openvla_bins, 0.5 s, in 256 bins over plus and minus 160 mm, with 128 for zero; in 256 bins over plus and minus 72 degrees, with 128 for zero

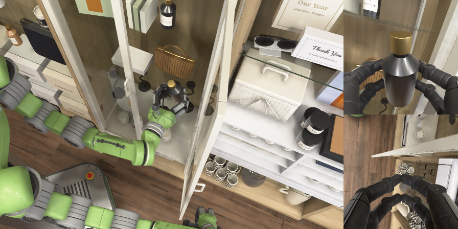R 122 403 1276, -5 -6 100, 23 -97 -5, 0, tips 18 -6 147, 18 7 147, -18 7 146, -18 -6 147. L 15 -81 1105, 43 -80 42, 89 31 -33, 43, tips 18 28 146, 18 -30 146, -18 -32 146, -18 30 146. Camera 2237, 3 -43 -90

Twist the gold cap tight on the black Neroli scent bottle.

139 104 166 123 117 97 0 128 128 128 128 129 128 128 128 128 128 127 128 125 77 55 117 124 145 57 128 128 128 128 128 128 128 128 128 128 128 128
